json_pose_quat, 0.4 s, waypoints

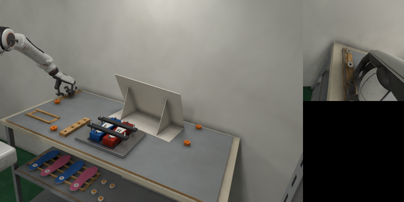R 784 198 19, 0 0 -100, 88 -48 0, 12, tips 24 43 155, 25 91 157, 9 61 105, -14 57 94, -31 56 85. Base. Camera -339 -911 683, 85 36 -39, 43 -90 11
{"arm": {"position": [0.784, 0.198, 0.019], "rotation": [0.002, -0.859, -0.512, 0.000], "gripper": 0.012, "thumb": [0.024, 0.043, 0.155], "index": [0.025, 0.091, 0.157], "middle": [0.009, 0.061, 0.105], "ring": [-0.014, 0.057, 0.094], "little": [-0.031, 0.056, 0.085]}, "base": [0.000, 0.000, 0.000]}

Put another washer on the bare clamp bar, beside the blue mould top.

{"arm": {"position": [0.784, 0.199, 0.019], "gripper": 0.003, "thumb": [0.024, 0.048, 0.155], "index": [0.025, 0.081, 0.157], "middle": [0.009, 0.062, 0.105], "ring": [-0.014, 0.058, 0.093], "little": [-0.030, 0.055, 0.084]}}
